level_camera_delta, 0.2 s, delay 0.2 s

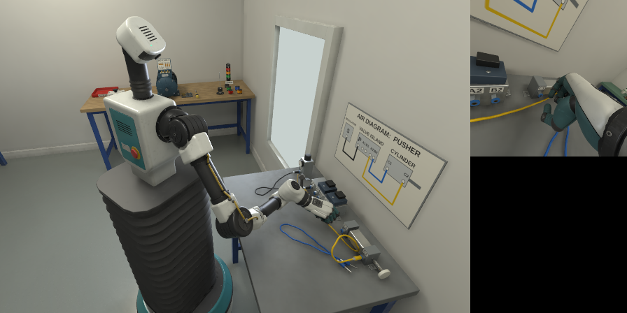R 390 806 729, 40 91 2, 82 -36 -44, 6, tips 17 32 106, 18 62 108, 6 44 75, -10 40 66, -22 39 60. Base. Camera 892, 0 55 83, 100 1 0

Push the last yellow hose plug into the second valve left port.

R511519513485471511501t500500501i499500500m500500499r500500500l500500500 B500500500
